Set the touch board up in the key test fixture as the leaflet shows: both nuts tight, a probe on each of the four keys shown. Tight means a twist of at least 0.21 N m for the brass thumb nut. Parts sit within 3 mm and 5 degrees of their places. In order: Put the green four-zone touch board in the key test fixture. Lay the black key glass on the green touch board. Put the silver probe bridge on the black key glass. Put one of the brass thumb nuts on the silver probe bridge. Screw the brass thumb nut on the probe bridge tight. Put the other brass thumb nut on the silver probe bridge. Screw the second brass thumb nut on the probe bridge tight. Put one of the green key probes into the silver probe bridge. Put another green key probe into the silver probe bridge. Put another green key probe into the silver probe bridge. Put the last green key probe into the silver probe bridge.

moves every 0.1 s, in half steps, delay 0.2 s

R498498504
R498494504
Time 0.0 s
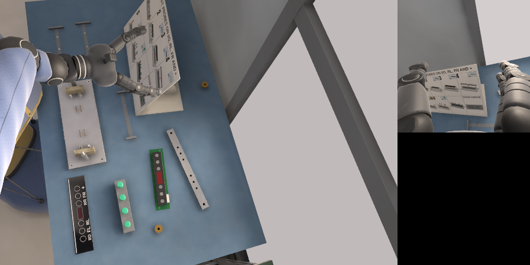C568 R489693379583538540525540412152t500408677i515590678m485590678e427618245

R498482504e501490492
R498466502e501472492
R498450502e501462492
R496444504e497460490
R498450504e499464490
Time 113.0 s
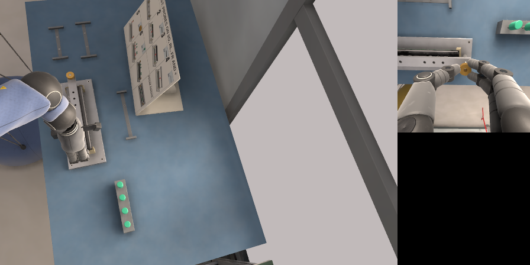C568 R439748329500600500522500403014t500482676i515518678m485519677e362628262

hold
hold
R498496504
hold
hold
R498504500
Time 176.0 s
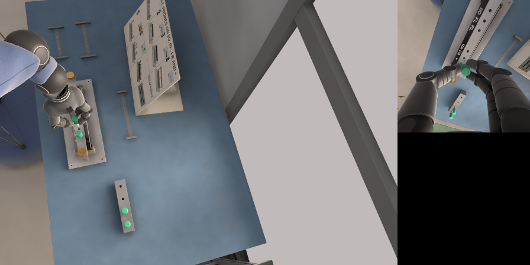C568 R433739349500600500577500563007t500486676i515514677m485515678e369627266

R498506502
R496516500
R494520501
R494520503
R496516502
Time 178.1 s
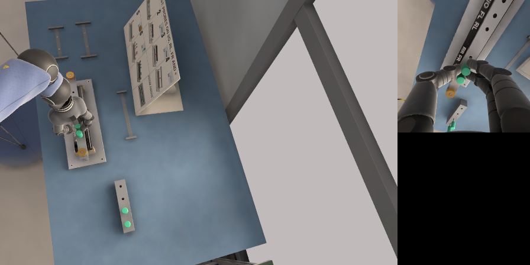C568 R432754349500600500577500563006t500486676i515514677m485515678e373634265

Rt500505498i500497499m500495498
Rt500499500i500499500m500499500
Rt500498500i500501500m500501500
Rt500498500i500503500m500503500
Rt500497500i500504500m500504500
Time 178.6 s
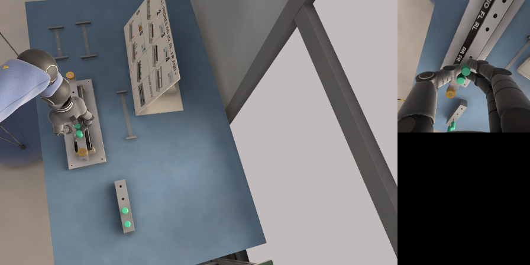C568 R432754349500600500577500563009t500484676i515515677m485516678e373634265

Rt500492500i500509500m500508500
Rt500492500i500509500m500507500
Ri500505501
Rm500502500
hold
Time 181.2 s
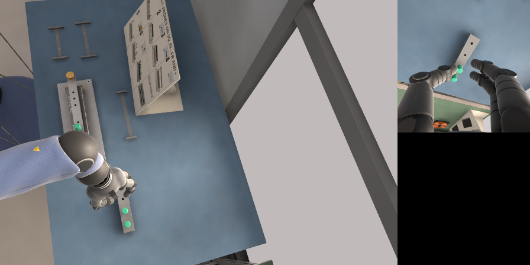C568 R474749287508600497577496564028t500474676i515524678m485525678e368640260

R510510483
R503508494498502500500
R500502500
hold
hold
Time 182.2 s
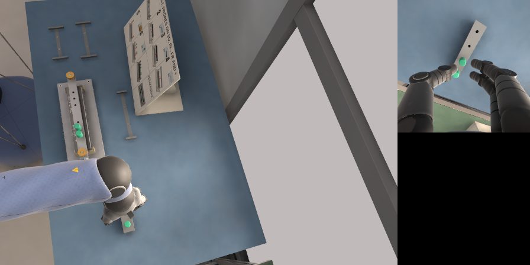C568 R478754281500600500578500563028t500474676i515524678m485525678e373643262

R494538501e508518499
R498532500
R498520502
R496510502
hold
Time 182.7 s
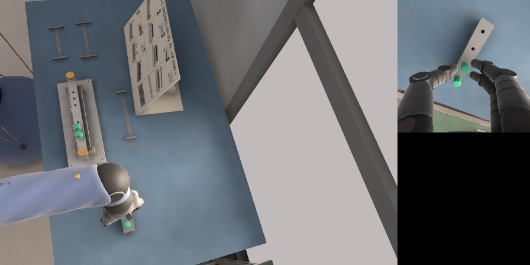C568 R477764281500600500578500563028t500474676i515524678m485525678e374646261

hold
hold
hold
Rt500503500i500496500m500496500
Rt500504500i500495500m500495500
Rt500504500i500495500m500495500
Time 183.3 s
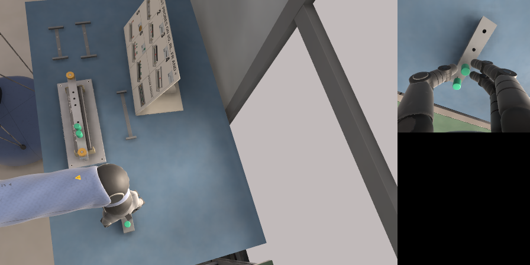C568 R477765281500600500578500563026t500475676i515524678m485524678e374647261

Rt500504500i500495500m500495500
Rt500504500i500495500m500495500
Rt500504500i500495500m500495500
Rt500504500i500495500m500495500
Rt500504500i500494500m500495500
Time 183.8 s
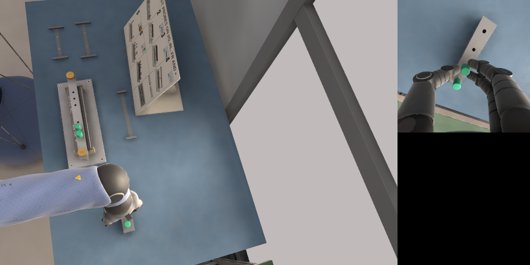C568 R477765281500600500578500563012t500482676i515516678m485516678e374647261

Rt500501499i500498499m500498499
Rt500505498i500496498m500496498
Rt500510496i500493497m500493497
Rt500511496i500492497m500492497
R498494502t500511496i500492497m500491497
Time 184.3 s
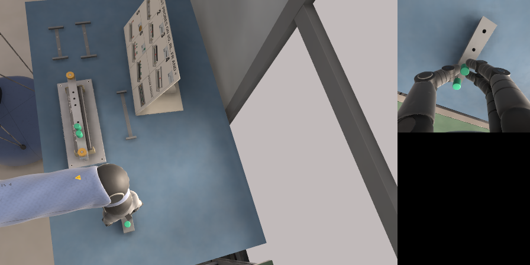C568 R477765281500600500578500563008t500483676i515513678m485514678e374647261

R498484502i500492497
R498472502
R498458502
R496448504
R495446509e499478506
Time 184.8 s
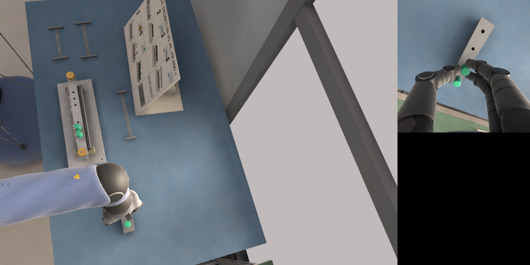C568 R477760281500600500578500563007t500484676i515513678m485514678e373645261

R489450515
R481456534
R471458553
R457462572
R450462589e486484497
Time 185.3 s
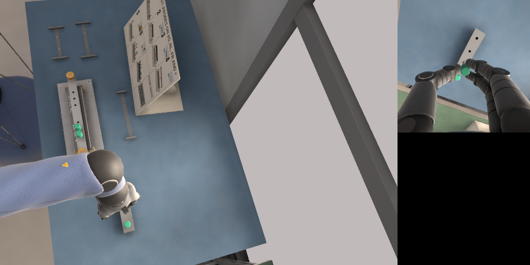C568 R473749287501600500578500563007t500484676i515513678m485514678e369640261

R443466600500498502500e490482501
R440466606e494484503
R438470608e498488504
R438472608502500502500e501486506
R438474608e505486510
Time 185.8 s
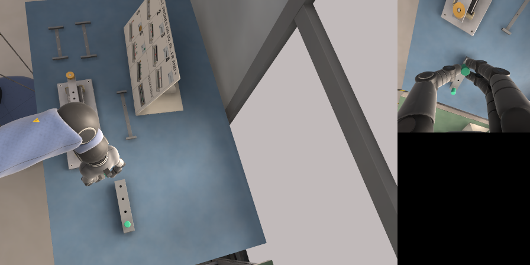C568 R459740313501600499577500564007t500484676i515513678m485514678e366635261

R438474608e511484513
R438474610e516482517
R440474610e516470523
R438476610e516448537
R438478608e518448538
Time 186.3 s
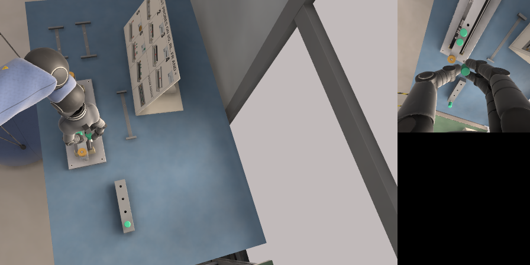C568 R443734341501600499577500564007t500484676i515513678m485514678e369628265

R441484602e523466534
R449494593e529482529
R457504576e529492525
R466512562e526500520
R478522540e523510510
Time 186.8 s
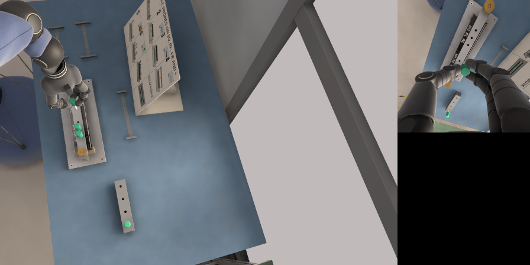C568 R429732366501600499577500564007t500484676i515513678m485514678e376617276

R488528521e516518500
R495524511m500490496e510518495
R496516504
hold
R498500502
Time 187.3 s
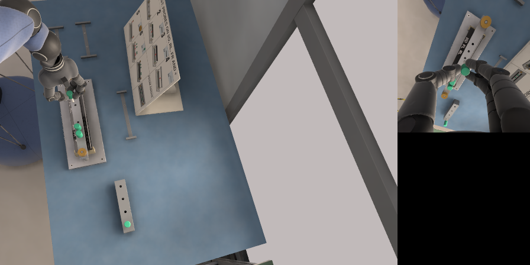C568 R426738371500600500577500564007t500484676i515513678m485514678e381619279

hold
hold
R498506504
R499516506
R499520506
R498520504
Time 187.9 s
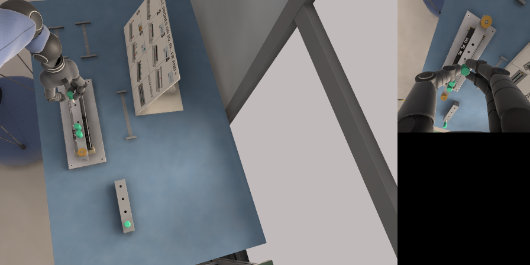C568 R426740372500600500577500564006t500484676i515513678m485514678e382621279

R496518504
R496514502
R498508502
R498506502
hold
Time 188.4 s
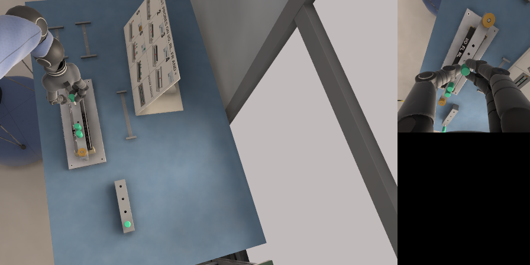C568 R426745372500600500577500564006t500484676i515513678m485514678e384623279

hold
hold
R496510502
R494522503e506512497
R496530502
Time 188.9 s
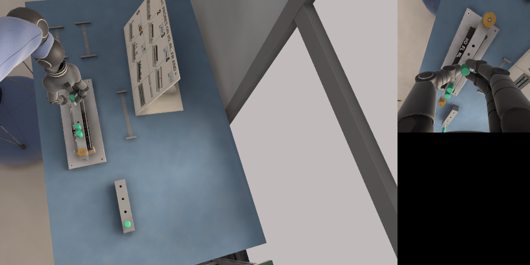C568 R426747372500600500577500564006t500484676i515513678m485514678e385624279

R498528502
R498522502
R496514502
hold
hold
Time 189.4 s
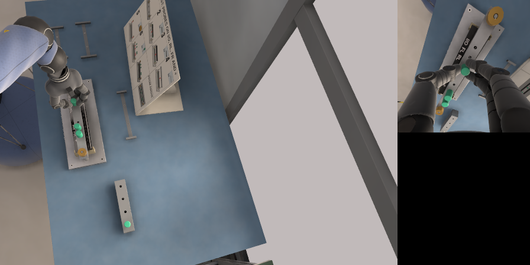C568 R426754372500600500577500564006t500484676i515513678m485514678e388628279

hold
Rt500505498i500496499m500495498
Rt500501500i500499500m500499500
Rt500498500i500501500m500501500
Rt500497500i500503500m500503500
Rt500496500i500504500m500504500
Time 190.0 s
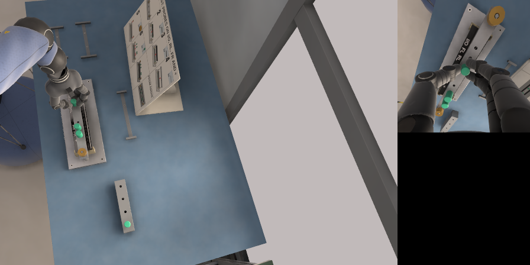C568 R426754372500600500577500564008t500483676i515513678m485515678e388628279

Rt500492500i500510500m500509500
Ri500509500m500508500
Rt500496500
Rm500502500
hold
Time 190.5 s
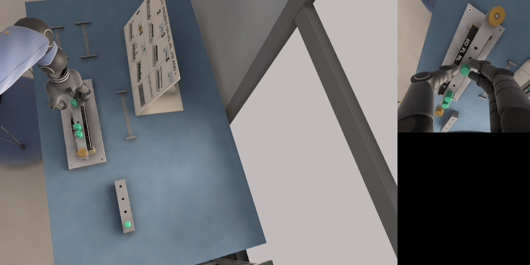C568 R426754372500600500577500564026t500475676i515523678m485523678e388628279

R498492502
R498480502
R498468502
R498458500e479480494
R505456489500498496500
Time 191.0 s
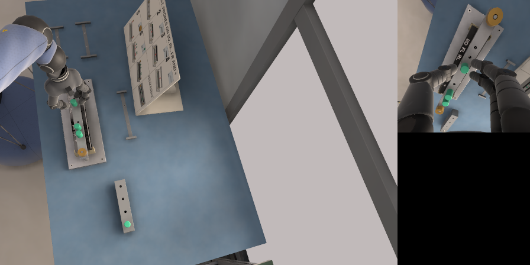C568 R426751372500600500577500564028t500474677i515525678m485524678e386626279

R514462475499498492500
R524472454498500484500
R534478434496502474500e439514446
R540484418492500463500e428522439
R545490407487500451500e423536433
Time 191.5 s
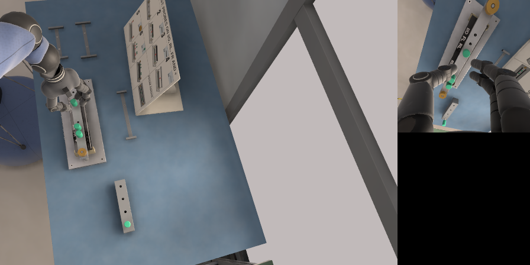C568 R432742362511599499577492564028t500474677i515525678m485524678e375625271

R551494399483502453500e427548435
R554498396482502462500e436554442
R558498396486502475500e443552451
R558500394487502487500e450546459
R560500394489502493500e455540466
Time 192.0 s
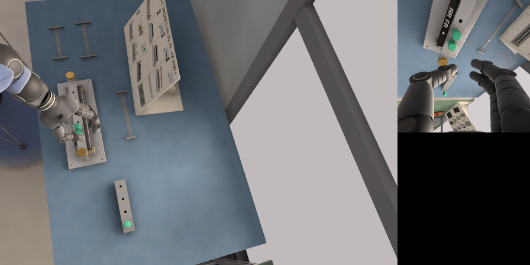C568 R446741335543589488571474566028t500474677i515525678m485524678e357635256

R560500394489502495500
R558498394490502497500
R558498394490502499500
R562498394497502510500e491518491
R564500391507502527500e521494510
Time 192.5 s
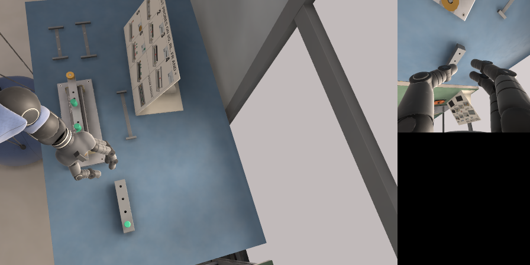C568 R462741306545587481571478567028t500474677i515525678m485524678e348644249

R562504396514502539500e551482525
R557508406516502543500e574482537
R550512419518502538500e587486546
R540518432517500533500
R529522449512500525500
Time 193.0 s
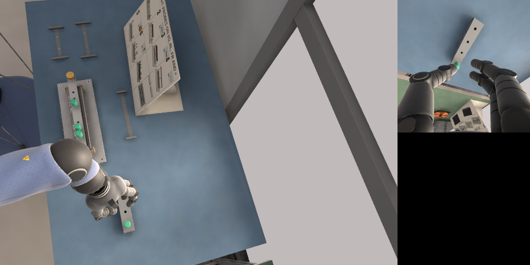C568 R477745279514599493576494564028t500474677i515525678m485524678e362640257

R517528468506500516500
R507528487503500508500
R500522496
R498510502
hold
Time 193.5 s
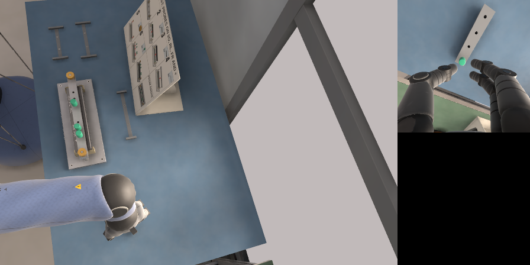C568 R482752271500600501577499564028t500474677i515525678m485524678e374643263

R498498504
hold
hold
R494506499
R489516495
R487528495
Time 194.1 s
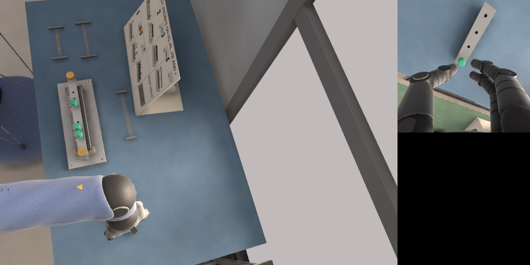C568 R482753271501600500577499564028t500474677i515525678m485524678e374643262

R492536497498500500500e510516501
R494538501
R496532502
R496522502
R496510500
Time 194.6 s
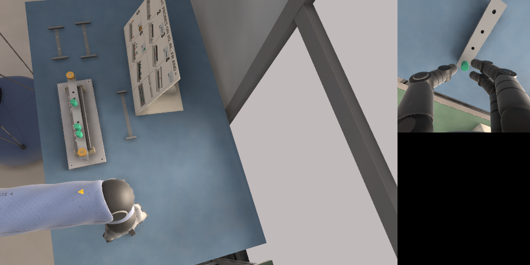C568 R480762270500600500577500564028t500474677i515525678m485524678e374647261

hold
R498498502
hold
hold
Rt500504500i500495500m500495500
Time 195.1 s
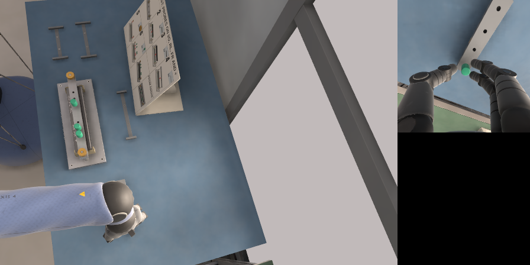C568 R480765270500600500577500564028t500474677i515525678m485524678e375648261

Rt500505500i500494500
Rt500505500i500494500m500495500
Rt500505500i500494500m500494500
Rt500505500i500494500m500494500
Rt500505500i500494500m500494500
